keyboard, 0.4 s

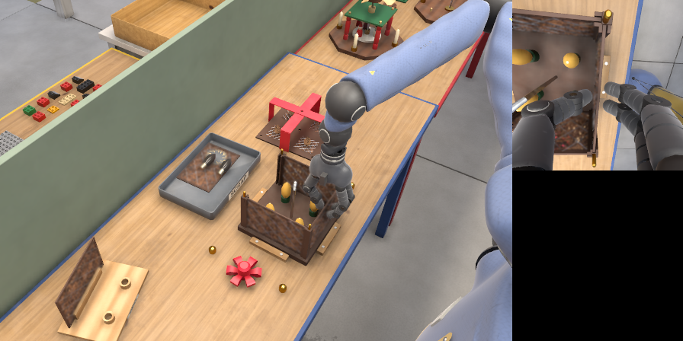R 214 1025 863, 4 100 -4, 85 -5 -53, 17, tips 0 -20 176, 15 19 178, -15 20 178. Base. Camera 1161, 2 72 70, 100 -2 0

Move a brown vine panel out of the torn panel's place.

> x6 thumb 0 4 0 index 0 -6 0 middle 0 -6 0
